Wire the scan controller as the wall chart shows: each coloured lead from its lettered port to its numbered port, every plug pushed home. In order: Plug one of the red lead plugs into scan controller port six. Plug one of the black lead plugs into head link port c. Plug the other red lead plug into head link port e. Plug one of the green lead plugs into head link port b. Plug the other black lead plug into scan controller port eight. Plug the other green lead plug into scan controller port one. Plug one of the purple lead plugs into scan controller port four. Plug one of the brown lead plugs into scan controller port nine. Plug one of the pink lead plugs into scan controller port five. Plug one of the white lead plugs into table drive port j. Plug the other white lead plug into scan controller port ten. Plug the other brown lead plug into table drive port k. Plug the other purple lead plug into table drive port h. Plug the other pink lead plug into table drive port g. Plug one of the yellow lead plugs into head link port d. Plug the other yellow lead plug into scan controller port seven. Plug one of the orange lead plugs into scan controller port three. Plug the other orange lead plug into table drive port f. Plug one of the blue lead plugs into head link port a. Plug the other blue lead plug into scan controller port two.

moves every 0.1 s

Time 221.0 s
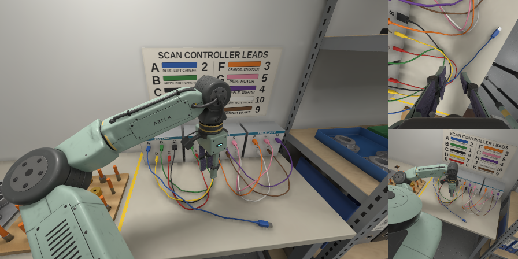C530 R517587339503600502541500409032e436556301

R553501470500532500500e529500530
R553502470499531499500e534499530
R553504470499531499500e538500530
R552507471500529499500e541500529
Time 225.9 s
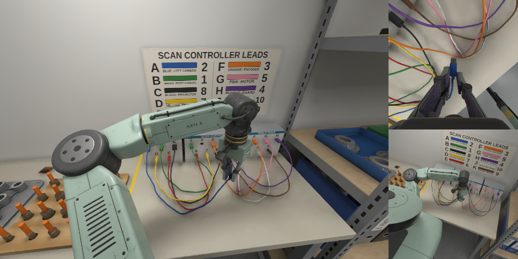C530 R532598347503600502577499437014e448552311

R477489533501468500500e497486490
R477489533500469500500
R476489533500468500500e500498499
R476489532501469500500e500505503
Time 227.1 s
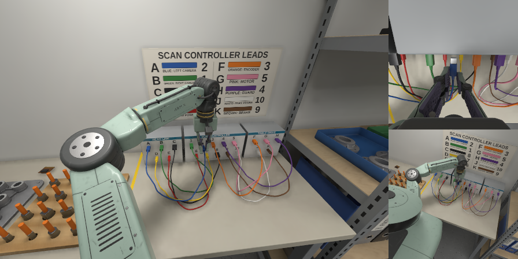C530 R512595380500600504599499512014e451553313

hold
hold
R500500503500499500500
R500500506499498501500e507496503
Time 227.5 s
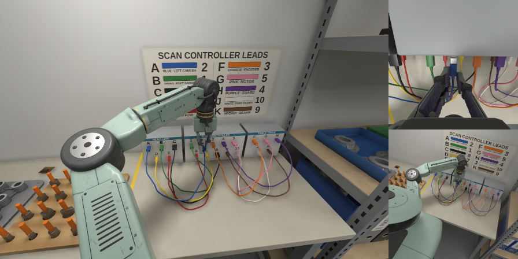C530 R512595381500600504599499513014e451553314

R500500508
R500499509
R499500510
R499500510501500500500
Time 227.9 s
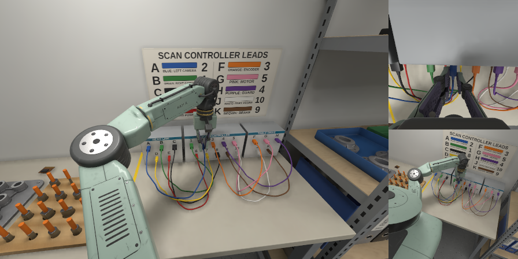C530 R512595384499600502599500513014e454552316

R499500511
R499500511
R499501510
hold
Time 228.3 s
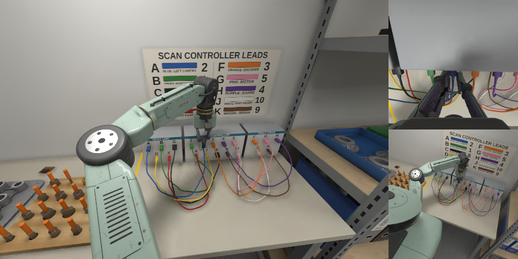C530 R512595386499600502599501513014e456553317

R500501502
R500501499
R500500498
hold
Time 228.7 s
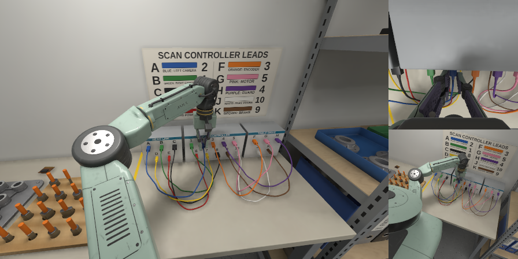C530 R512595385499600504599500513014e454553316

hold
R500500499499500500511
hold
hold
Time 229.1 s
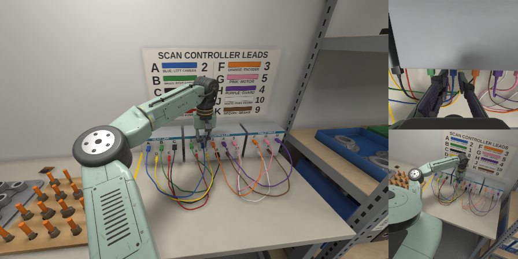C530 R512595385499600503599500513024e455553316

hold
R500496498
R501489496
R502481486e497487492
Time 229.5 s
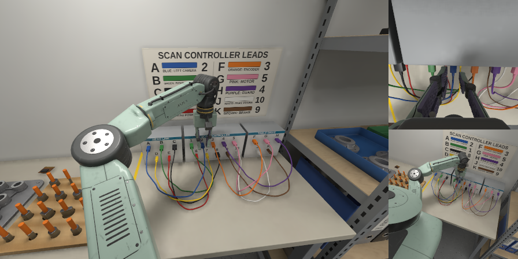C530 R512593384499600503599500513025e455552316

R503475471e490483484
R505476455500500500540e484483479
R506480443500500500540e479485474
R506481442499500500540e481485474
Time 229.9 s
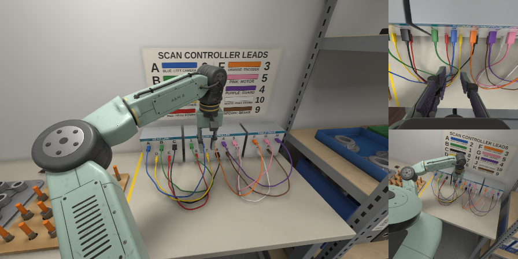C530 R514583364499600504599500513035e448545307

R506474446499500500540e486484476
R505473459499500499540e493485482
R503479473499500499540
R501489486498500500540
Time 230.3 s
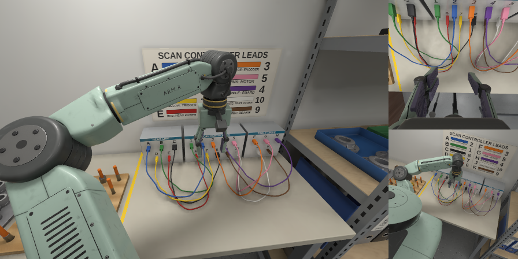C530 R516573349500600504599500514070e444539299

R501495494498500500540
R500499499499500500540
R500500500500500500537
hold
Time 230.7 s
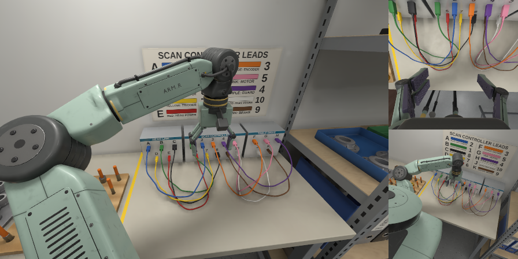C530 R516572348500600504599500514101e444538298

hold
hold
hold
hold
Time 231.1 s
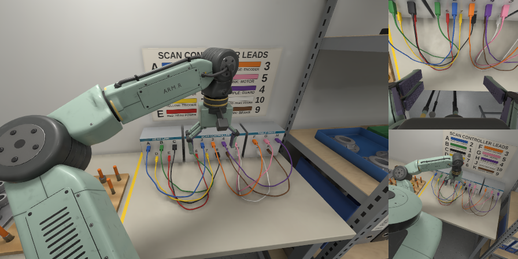C530 R516572348500600504599500514120e444538298

hold
hold
hold
hold
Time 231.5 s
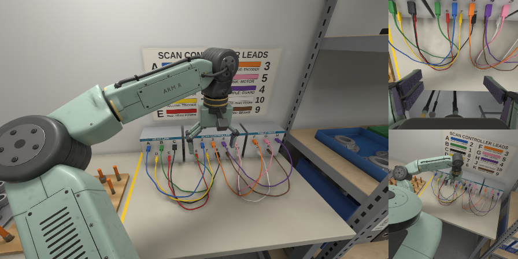C530 R516573348500600503599500514120e444538298

hold
hold
hold
hold
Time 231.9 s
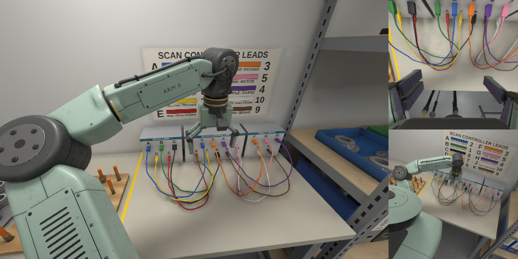C530 R516573348500600503599500514120e444538298

done
